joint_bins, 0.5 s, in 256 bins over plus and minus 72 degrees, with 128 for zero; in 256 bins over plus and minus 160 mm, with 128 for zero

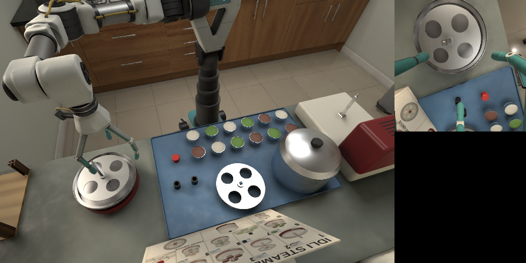R joints 124 76 -116 77 -85 95 57, 503 -547 179, 0 -1 -100, -53 85 -1, 129, tips 0 -70 200, 61 35 200, -62 36 199. Torso joints 338. Base. Camera 922 -424 734, -58 22 -79, 36 93 -1

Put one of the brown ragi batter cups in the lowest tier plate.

122 119 125 150 132 116 156 124 128 143 128 114 120 128 142 120 128 129 128 128 128
